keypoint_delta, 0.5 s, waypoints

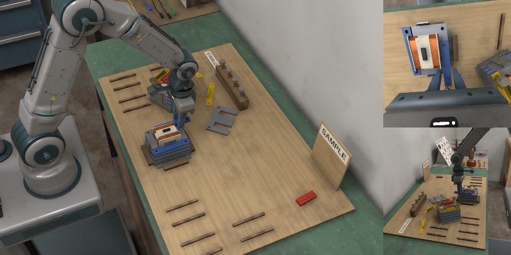R -46 1048 941, -8 100 -3, -38 0 92, 28. Base. Camera 1138, 0 76 66, 100 1 0

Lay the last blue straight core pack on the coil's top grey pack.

R528500512498501505501501496 B500500500
